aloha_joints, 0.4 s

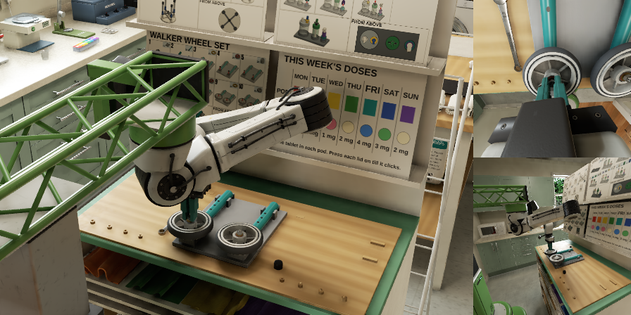R joints 43 105 -107 140 -93 68 -92, 565 78 103, 0 0 -100, 13 -99 0, 12. Torso joints 429. Base. Camera -693 -661 1059, 80 38 -47, 43 -90 1
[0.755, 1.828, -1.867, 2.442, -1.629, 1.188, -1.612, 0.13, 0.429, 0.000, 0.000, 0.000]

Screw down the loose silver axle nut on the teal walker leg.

[0.769, 1.794, -1.847, 2.443, -1.640, 1.224, -0.666, 0.00, 0.429, 0.000, 0.000, 0.000]
